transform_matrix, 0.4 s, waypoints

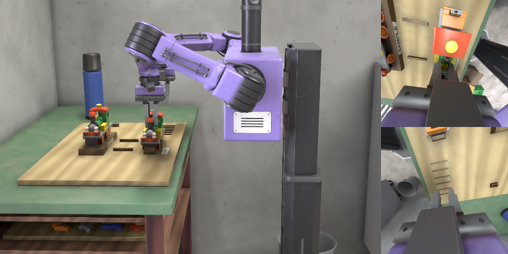R 382 -304 142, 1 -1 -100, 100 4 1, 22. L 381 -57 114, -1 0 -100, -100 -3 1, 17. Base. Camera 50 1684 526, 11 -96 -24, -99 -11 -2
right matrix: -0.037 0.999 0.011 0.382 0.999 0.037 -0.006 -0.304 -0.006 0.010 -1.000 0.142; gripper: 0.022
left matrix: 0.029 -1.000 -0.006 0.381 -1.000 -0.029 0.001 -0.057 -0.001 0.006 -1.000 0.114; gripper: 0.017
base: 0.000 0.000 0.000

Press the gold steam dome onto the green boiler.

right matrix: -0.037 0.999 0.011 0.382 0.999 0.037 -0.005 -0.304 -0.005 0.010 -1.000 0.142
left matrix: 0.029 -1.000 -0.006 0.381 -1.000 -0.029 0.001 -0.058 -0.002 0.006 -1.000 0.102; gripper: 0.000
